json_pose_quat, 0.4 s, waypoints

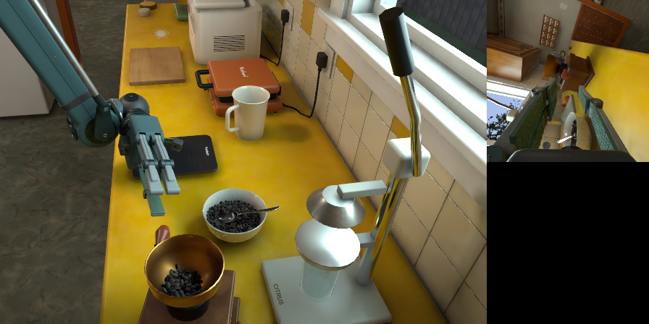R 690 -8 115, 17 -98 -11, -29 5 -96, 51. Camera 722 -633 682, 17 77 -61, 98 -19 3
{"arm": {"position": [0.690, -0.008, 0.115], "rotation": [0.034, 0.168, -0.724, 0.668], "gripper": 0.051}}

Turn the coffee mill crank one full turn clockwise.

{"arm": {"position": [0.691, 0.000, 0.116], "rotation": [0.034, 0.174, -0.725, 0.666]}}
